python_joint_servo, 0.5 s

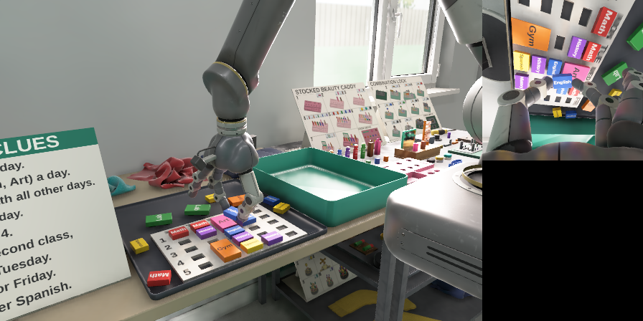R joints -52 25 -27 122 1 36 1, 486 196 75, 12 -5 -99, 98 15 11, 35, tips 0 -30 176, 30 111 167, 0 28 178, -30 111 167. Torso joints 722. Base. Camera -83 562 387, 79 -54 -29, -57 -82 -3
arm.servo_j([-0.904, 0.445, -0.471, 2.126, 0.025, 0.628, 0.016])
arm.gripper.move(0.035)
arm.move_thumb(0.000, -0.030, 0.176)
arm.move_index(0.030, 0.111, 0.167)
arm.move_middle(0.000, 0.028, 0.178)
arm.move_ring(-0.030, 0.111, 0.167)
torso.move(0.722)
base.move(0.000, 0.000, 0.000)

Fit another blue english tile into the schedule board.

arm.servo_j([-1.164, 0.677, -0.716, 1.864, 0.109, 0.980, 0.854])
arm.gripper.move(0.020)
arm.move_thumb(0.000, -0.027, 0.175)
arm.move_middle(0.000, 0.024, 0.177)
